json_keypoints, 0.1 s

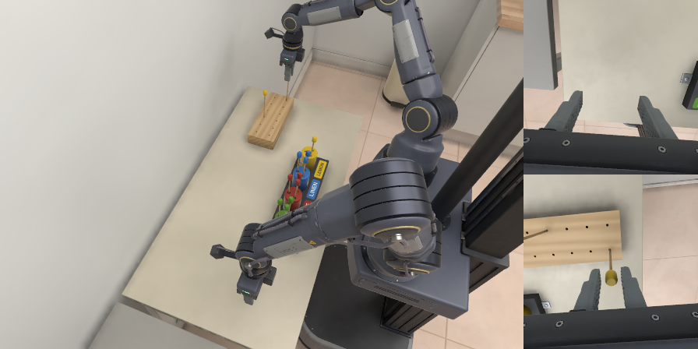R 525 -429 169, 0 0 -100, 0 -100 0, 25. L 360 343 147, 0 0 -100, 0 -100 0, 70. Base. Camera 252 635 1023, 19 -56 -80, -94 -35 2
{"right": {"points": [525.4, -428.7, 289.3, 525.6, -406.2, 169.3, 525.4, -451.3, 169.4]}, "left": {"points": [359.9, 343.0, 267.0, 360.0, 298.0, 147.0, 359.7, 388.0, 147.0]}, "base": [0.0, 0.0, 0.000]}

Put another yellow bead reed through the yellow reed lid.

{"right": {"points": [525.4, -428.6, 289.3, 525.6, -413.6, 169.3, 525.4, -443.7, 169.3]}, "left": {"points": [359.9, 342.9, 267.0, 360.1, 297.8, 147.1, 359.8, 387.8, 147.0]}, "base": [-0.2, -0.1, 0.000]}
